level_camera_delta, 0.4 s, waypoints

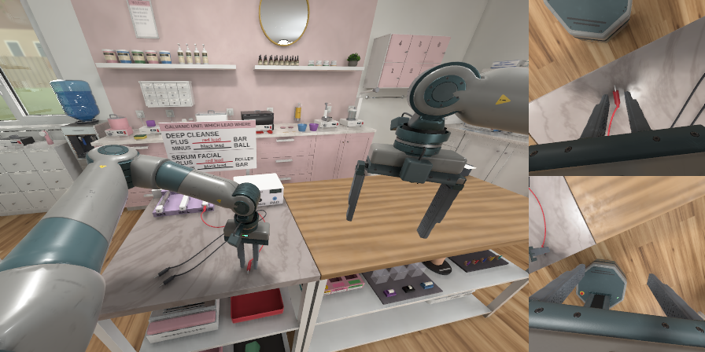R 263 269 295, 0 100 0, 93 0 -37, 128. L -51 529 383, 0 100 0, -99 0 12, 32. Base. Camera 547, 0 46 89, 100 0 0

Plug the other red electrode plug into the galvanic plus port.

R500500501500500500500 L500506500501501499500 B500500500
